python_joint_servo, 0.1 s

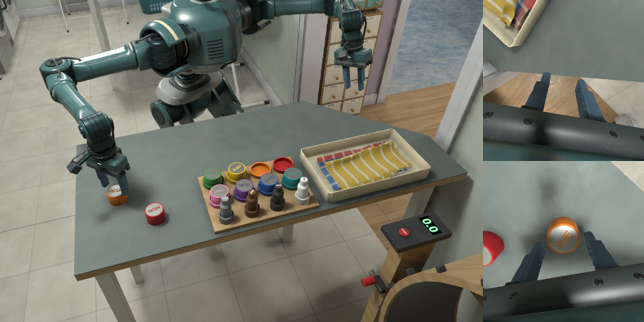R joints 89 115 -90 105 -90 89 -113, 230 -592 53, -1 -1 -100, -97 -23 1, 62. L joints 95 36 -82 91 83 -92 -38, 544 159 144, 24 -1 -97, -97 5 -25, 39. Torso joints 290. Base. Camera 1006 -916 822, -50 55 -67, 75 66 -2
right.servo_j([1.552, 1.999, -1.573, 1.829, -1.579, 1.559, -1.974])
right.gripper.move(0.062)
left.servo_j([1.655, 0.626, -1.436, 1.593, 1.447, -1.601, -0.667])
left.gripper.move(0.039)
torso.move(0.290)
base.move(0.000, 0.000, 0.000)

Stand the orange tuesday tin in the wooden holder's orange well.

right.servo_j([1.541, 1.998, -1.604, 1.829, -1.586, 1.516, -1.973])
